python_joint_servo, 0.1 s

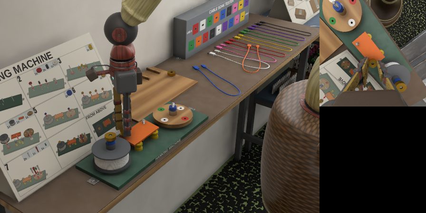R joints -33 18 33 91 0 37 161, 500 303 74, 0 0 -100, -78 63 0, 27. Torso joints 257. Base. Camera -178 1136 761, 48 -71 -51, -83 -56 0
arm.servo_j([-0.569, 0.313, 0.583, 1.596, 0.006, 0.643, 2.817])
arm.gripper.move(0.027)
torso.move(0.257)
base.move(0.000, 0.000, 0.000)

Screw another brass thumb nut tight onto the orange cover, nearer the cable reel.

arm.servo_j([-0.570, 0.312, 0.582, 1.597, 0.005, 0.645, 2.940])
arm.gripper.move(0.042)
